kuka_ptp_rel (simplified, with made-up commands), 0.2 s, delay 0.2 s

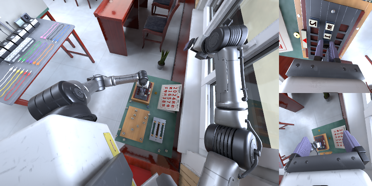R joints 79 -12 -59 57 56 -77 28, 633 205 517, 35 45 -82, 57 -80 -19, 94. L joints 7 38 -23 98 43 -87 64, 408 326 106, -1 -10 -99, -67 74 -7, 16. Torso joints 510. Base. Head 57 68. Camera 191 48 874, 20 31 -93, 84 -54 0

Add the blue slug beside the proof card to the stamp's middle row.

R: PTP_REL {A1 -0.01, A2 0.04, A3 -0.01, A4 0.05, A5 0.00, A6 -0.02, A7 0.00}
L: PTP_REL {A1 0.18, A2 -0.45, A3 -1.12, A4 0.39, A5 -2.59, A6 -0.37, A7 1.21}
L: GRIP(7.1)
